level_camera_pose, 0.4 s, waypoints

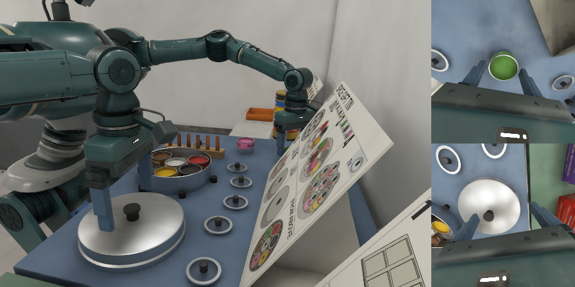R -141 254 397, -1 100 0, -26 0 -97, 110. L 230 325 790, 1 100 0, -91 1 -42, 72. Base. Camera 365, 0 36 93, 100 0 0
R465563349499600500474500403110 L557581447501600500409501458072 B500500500

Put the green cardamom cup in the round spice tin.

L557582447501600500409501458047
